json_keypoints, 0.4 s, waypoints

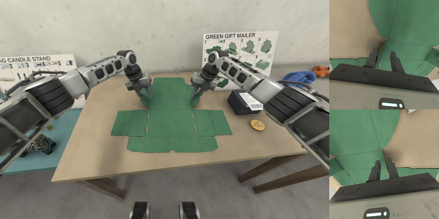R 590 -156 50, 0 26 -97, 1 -97 -26, 21. L 588 96 50, 0 -26 -97, 1 -97 26, 36. Base. Head 0 49. Camera 118 0 485, 66 0 -75, 0 -100 0
{"right": {"points": [590.3, -187.3, 165.8, 589.9, -136.6, 55.1, 590.3, -175.9, 44.6]}, "left": {"points": [588.0, 127.1, 166.2, 588.3, 69.4, 57.3, 588.0, 123.3, 43.1]}, "base": [0.0, 0.0, 0.000], "head": [0.000, 0.851]}

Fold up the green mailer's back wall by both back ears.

{"right": {"points": [590.4, -187.5, 160.3, 590.2, -146.9, 46.9, 590.4, -166.2, 41.7]}, "left": {"points": [587.6, 127.6, 161.0, 587.9, 87.0, 47.6, 587.8, 106.3, 42.5]}, "base": [0.1, 0.0, 0.000]}
